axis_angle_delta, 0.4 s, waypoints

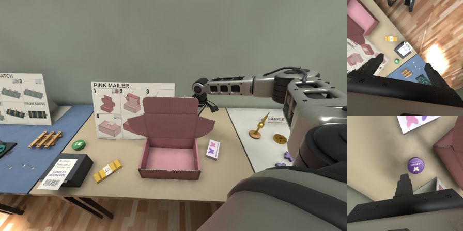R 447 -415 85, 0 0 -100, -41 91 0, 0. L 458 176 444, 0 0 -100, 0 100 0, 110. Base. Head -34 41. Camera 110 -47 555, 62 -42 -66, -56 -83 0

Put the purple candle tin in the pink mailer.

right position: -0.5 0.4 -0.3; rotation: 0.22 -0.34 0.92 6.3; gripper: 3.4
left position: 0.0 0.1 0.0
base: 0.0 0.0 0.0
